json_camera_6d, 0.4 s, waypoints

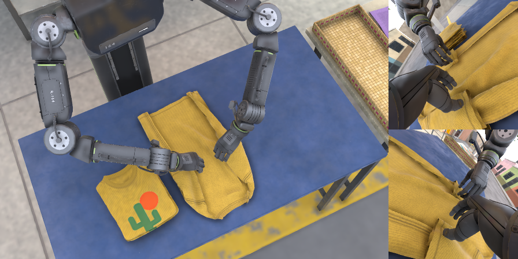R -16 125 1545, 3 44 90, 94 -33 13, 30, tips 13 18 105, 18 61 105, 3 61 105, -11 62 102, -23 63 92. L 105 71 1568, 4 44 90, 77 -59 25, 31, tips 13 -18 104, 18 -61 105, 3 -61 105, -10 -61 102, -23 -63 91. Base. Camera 2268, -4 -44 -90
{"right": {"position": [-0.016, 0.125, 1.545], "rotation": [-0.350, -0.838, 0.419, 0.936, -0.328, 0.126], "gripper": 0.030, "thumb": [0.013, 0.018, 0.105], "index": [0.018, 0.061, 0.105], "middle": [0.003, 0.061, 0.105], "ring": [-0.011, 0.062, 0.102], "little": [-0.023, 0.063, 0.092]}, "left": {"position": [0.105, 0.071, 1.568], "rotation": [-0.640, -0.678, 0.361, 0.767, -0.590, 0.252], "gripper": 0.031, "thumb": [0.013, -0.018, 0.104], "index": [0.018, -0.061, 0.105], "middle": [0.003, -0.061, 0.105], "ring": [-0.010, -0.061, 0.102], "little": [-0.023, -0.063, 0.091]}, "base": [0.000, 0.000, 0.000]}

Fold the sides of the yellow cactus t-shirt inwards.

{"right": {"position": [-0.013, 0.138, 1.570], "rotation": [-0.378, -0.827, 0.416, 0.925, -0.361, 0.123], "gripper": 0.030, "thumb": [0.013, 0.018, 0.105], "index": [0.018, 0.061, 0.105], "middle": [0.003, 0.061, 0.105], "ring": [-0.011, 0.062, 0.102], "little": [-0.023, 0.063, 0.092]}, "left": {"position": [0.108, 0.085, 1.589], "rotation": [-0.619, -0.696, 0.364, 0.786, -0.557, 0.269], "gripper": 0.031, "thumb": [0.013, -0.017, 0.104], "index": [0.018, -0.061, 0.105], "middle": [0.003, -0.061, 0.105], "ring": [-0.010, -0.062, 0.102], "little": [-0.023, -0.063, 0.091]}, "base": [0.000, 0.000, 0.000]}
